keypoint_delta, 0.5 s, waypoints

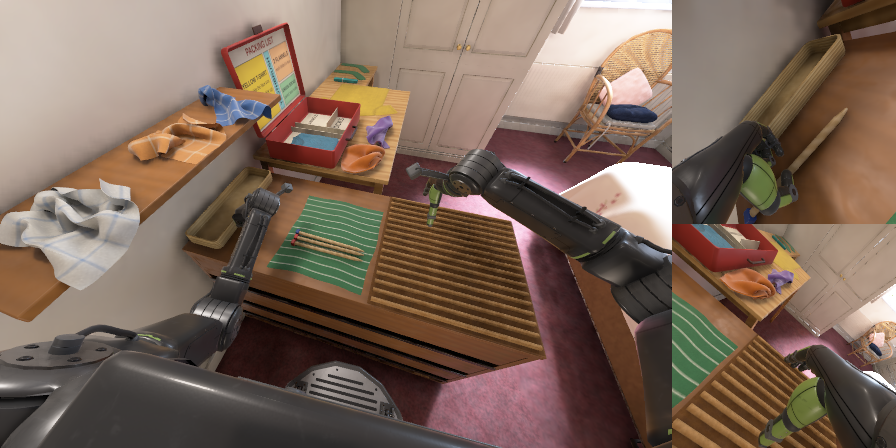R 259 448 438, 0 100 0, 21 0 98, 96, tips 15 -12 123, 21 106 124, 4 106 125, -13 107 122, -28 104 102. L -277 601 490, -8 100 0, 81 6 -58, 11, tips 18 -28 106, 17 -66 108, 7 -43 74, -10 -40 66, -22 -39 59. Base. Head 12 50. Camera 1316, 0 77 64, 100 0 0

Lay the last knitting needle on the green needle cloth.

R500500500499500500499500500 L499504497513500510499500502t500500500i500501500m500500500r501500499l500500500 B500500500 E499500
